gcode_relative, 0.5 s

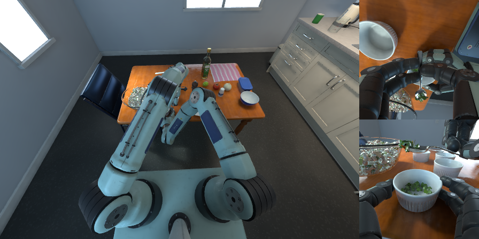R 677 91 782, 97 14 -21, 14 -99 0, 85, tips 0 -57 176, 15 51 178, -15 49 178. L 705 25 846, -2 23 -97, -97 -24 -4, 0, tips 0 13 158, 15 -8 160, -15 -8 160. Camera 42 -3 1575, 56 -3 -82, -5 -100 0

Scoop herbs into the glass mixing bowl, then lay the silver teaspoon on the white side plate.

T1 G91 G1 X0.0 Y0.0 Z0.0 A0.0 B0.0 C0.0 S70.0
T2 G91 G1 X13.6 Y56.7 Z19.0
